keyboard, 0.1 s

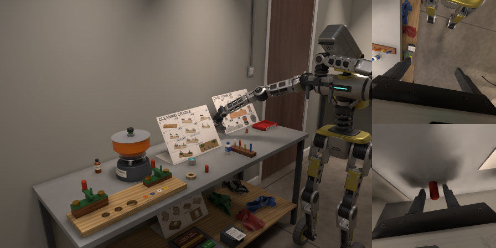R 149 745 2086, -45 81 38, -64 0 -77, 43. L 693 381 1539, 0 100 0, 65 0 -76, 110. Base. Camera 773, -1 31 95, 100 3 0

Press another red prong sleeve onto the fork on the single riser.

-
